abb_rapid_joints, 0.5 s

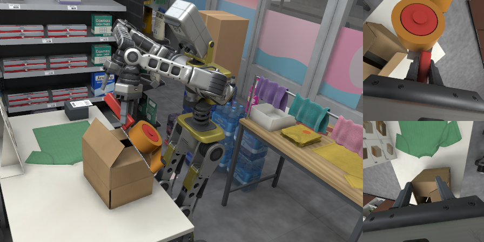R joints 121 32 -99 111 -84 81 -18, 441 -82 361, 37 4 -93, -92 -10 -37, 55. L joints 125 40 -109 70 -84 100 -27, 539 332 430, 17 24 -96, 76 58 28, 22. Torso joints 450. Base. Camera 942 1235 956, -51 -73 -46, -85 52 12
T_ROB_R: MoveAbsJ [120.9,32.4,-99.4,110.9,-83.8,81.0,-18.2], vmax, fine, tool0;
T_ROB_R: g_MoveTo 55.0;
T_ROB_L: MoveAbsJ [125.2,40.1,-109.1,70.2,-83.6,100.4,-27.1], vmax, fine, tool0;
T_ROB_L: g_MoveTo 21.8;
Set_torso [450.1];
Set_base [0.0,0.0,0.0];

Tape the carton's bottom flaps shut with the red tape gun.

T_ROB_R: MoveAbsJ [118.8,23.0,-99.1,100.3,-79.6,82.1,-19.4], vmax, fine, tool0;
T_ROB_R: g_MoveTo 65.0;
T_ROB_L: MoveAbsJ [128.1,48.5,-105.6,77.6,-82.1,95.2,-11.0], vmax, fine, tool0;
T_ROB_L: g_MoveTo 0.0;
Set_base [0.3,0.0,0.0];
